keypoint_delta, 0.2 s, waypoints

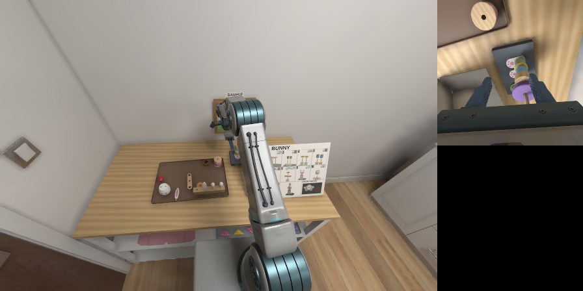R 83 639 679, 24 97 -2, 8 1 100, 64. Base. Camera 1562, 0 70 72, 100 0 0

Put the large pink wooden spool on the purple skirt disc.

R478513488465505497490505494 B500500500
